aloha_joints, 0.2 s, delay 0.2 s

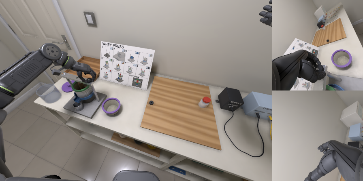R joints 0 123 25 129 -129 63 14, 519 -310 1444, 96 29 0, 28 -90 -33, 81, tips 13 -10 103, 18 89 104, 3 90 105, -11 90 102, -24 88 86. L joints 64 59 -56 85 102 -74 -47, 548 288 1087, 0 0 -100, -39 92 0, 22, tips 18 -25 104, 20 -59 104, 4 -59 105, -8 -34 50, -18 -33 45. Torso joints 826. Base. Camera 133 5 1493, 66 3 -75, 5 -100 0
[1.113, 1.025, -0.972, 1.489, 1.784, -1.287, -0.823, 0.27, 0.018, -0.025, 0.104, 0.020, -0.059, 0.104, 0.004, -0.059, 0.105, -0.008, -0.034, 0.050, -0.018, -0.033, 0.045, 0.007, 2.152, 0.431, 2.245, -2.248, 1.097, 0.247, 1.00, 0.013, -0.010, 0.103, 0.018, 0.089, 0.104, 0.003, 0.090, 0.105, -0.011, 0.090, 0.102, -0.024, 0.088, 0.086, 0.826, 0.000, 0.000, 0.000]

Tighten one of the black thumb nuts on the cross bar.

[1.118, 1.020, -0.975, 1.479, 1.789, -1.297, -0.841, 0.36, 0.018, -0.021, 0.104, 0.020, -0.062, 0.105, 0.005, -0.063, 0.105, -0.008, -0.034, 0.050, -0.018, -0.033, 0.046, 0.004, 2.153, 0.431, 2.243, -2.249, 1.096, 0.248, 1.00, 0.013, -0.010, 0.103, 0.018, 0.089, 0.104, 0.003, 0.090, 0.105, -0.011, 0.090, 0.102, -0.024, 0.088, 0.086, 0.826, 0.000, 0.000, 0.000]
